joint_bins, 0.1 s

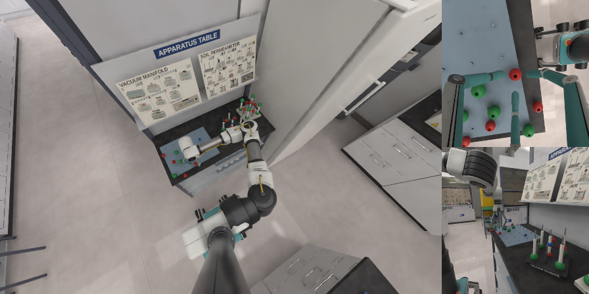R joints 76 31 -97 117 73 -83 -55, 470 -29 63, 0 0 -100, -80 61 0, 45, tips 0 -28 199, 25 15 199, -25 14 199. Torso joints 455. Base. Camera 36 -34 1110, 39 -20 -90, -45 -89 0

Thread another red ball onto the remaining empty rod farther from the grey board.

128 128 128 128 128 128 128 65 128 128 128 128 128 128 128 128 128 128 128 128 128
